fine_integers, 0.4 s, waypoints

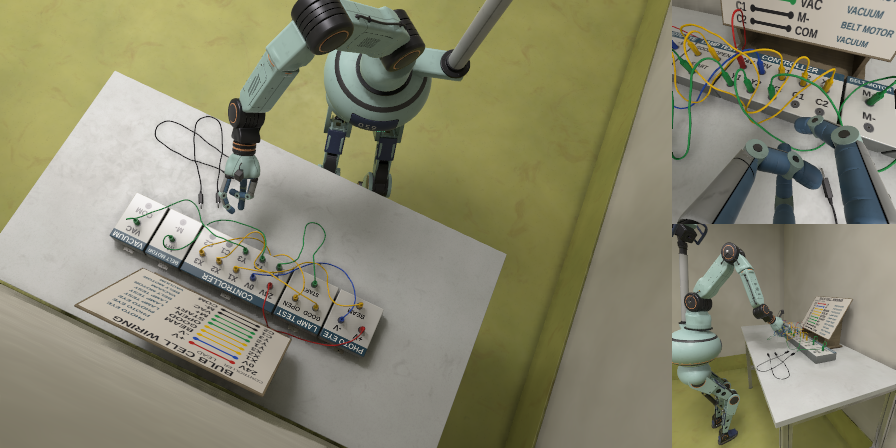R 416 -351 119, 78 2 -62, -29 -87 -39, 33, tips 0 28 102, 19 11 146, -20 12 146. Base. Camera 889 -211 1531, -31 8 -95, -9 99 11
41589,-35116,11870,-25547,6533,-12251,3299,0,2816,10196,1934,1107,14636,-1983,1173,14644,0,0,0

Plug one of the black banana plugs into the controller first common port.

40021,-36747,11090,-28249,412,-12409,3299,0,2801,10152,1941,1123,14634,-2030,1227,14662,1,-2,0
